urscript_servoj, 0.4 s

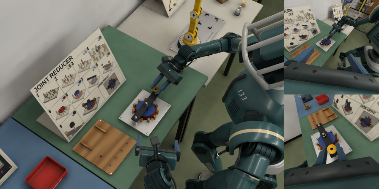R joints 17 44 -30 126 -127 59 -3, 435 -109 98, 48 61 -63, 78 -62 0, 29. L joints 23 61 12 114 -57 93 -42, 368 266 321, 13 -85 -51, -99 -13 -4, 110. Torso joints 380. Base. Camera 340 815 1363, 10 -57 -82, -97 -23 4
servoj([0.2916, 0.7764, -0.5236, 2.2066, -2.2115, 1.0291, -0.0566]) # right
rq_move(188) # right
servoj([0.4032, 1.0595, 0.2112, 1.9810, -0.9897, 1.6195, -0.7314]) # left
rq_move(0) # left
set_torso([0.380])
set_base([0.000, 0.000, 0.0000])

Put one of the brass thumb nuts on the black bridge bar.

servoj([0.2844, 0.7820, -0.5206, 2.2055, -2.2087, 1.0212, -0.0632]) # right
rq_move(255) # right
